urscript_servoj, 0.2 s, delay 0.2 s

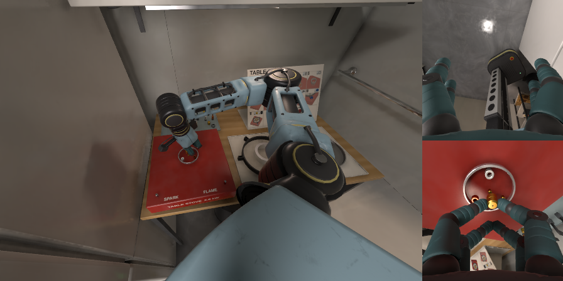R joints 97 67 -98 128 78 -98 68, 395 -285 964, 9 -27 -96, 99 -12 13, 9, tips 19 -13 131, 19 13 131, -19 6 129, -19 -5 129. L joints 76 141 -46 133 -61 110 -34, 156 460 1133, -5 7 -100, 83 -55 -8, 112, tips 19 66 131, 19 -66 131, -19 -66 131, -19 66 131. Torso joints 693. Base. Head -50 47. Camera 103 -60 1392, 44 -52 -74, -76 -64 0
servoj([1.6910, 1.1725, -1.7184, 2.2416, 1.3681, -1.7079, 1.1910]) # right
rq_move(233) # right
set_thumb([0.019, -0.013, 0.131]) # right
set_index([0.019, 0.013, 0.131]) # right
set_middle([-0.019, 0.006, 0.129]) # right
set_ring([-0.019, -0.005, 0.129]) # right
servoj([1.3325, 2.4678, -0.8002, 2.3134, -1.0644, 1.9159, -0.5989]) # left
rq_move(0) # left
set_thumb([0.019, 0.066, 0.131]) # left
set_index([0.019, -0.066, 0.131]) # left
set_middle([-0.019, -0.066, 0.131]) # left
set_ring([-0.019, 0.066, 0.131]) # left
set_torso([0.693])
set_base([0.000, 0.000, 0.0000])
set_head([-0.8702, 0.8266])

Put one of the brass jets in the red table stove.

servoj([1.6724, 1.1659, -1.7235, 2.2087, 1.3888, -1.6950, 1.1673]) # right
rq_move(255) # right
set_thumb([0.019, -0.001, 0.126]) # right
set_index([0.019, -0.007, 0.121]) # right
set_middle([-0.019, -0.010, 0.121]) # right
set_ring([-0.019, 0.010, 0.121]) # right
set_base([0.000, 0.000, -0.0003])
